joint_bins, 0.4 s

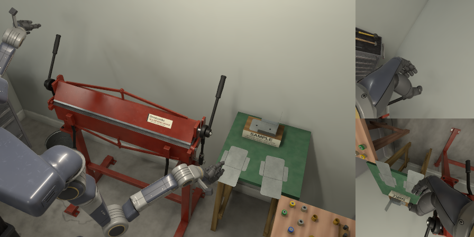R joints 54 22 -13 86 20 -56 162, 528 -575 882, 90 -43 0, 0 0 -100, 30, tips 15 24 124, 21 69 126, 4 69 125, -12 70 122, -27 72 109. L joints 42 77 -41 68 9 -65 117, 726 465 1224, 95 -8 -31, -7 -100 5, 40, tips 15 -19 124, 21 -74 125, 4 -74 125, -12 -75 122, -27 -77 109. Torso joints 553. Base. Camera -290 -723 1945, 66 28 -69, 39 -92 0

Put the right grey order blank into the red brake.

127 128 129 129 127 128 128 79 128 128 128 128 128 128 128 128 128 128 128 128 128 128 128 127 129 128 127 128 128 128 105 128 128 128 128 128 128 128 128 128 128 128 128 128 128 128 99 128 128 128
